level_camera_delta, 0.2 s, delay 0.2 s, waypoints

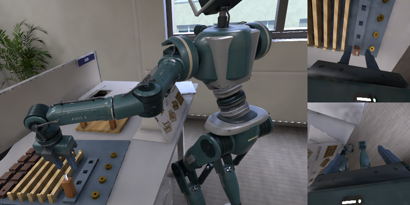R 248 396 1283, 0 100 0, 88 0 48, 110. L -327 469 561, 4 98 21, 99 0 -16, 40. Base. Camera 605, -4 43 90, 100 9 0

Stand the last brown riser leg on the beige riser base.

R500499500 L494502477499500500500 B500500500
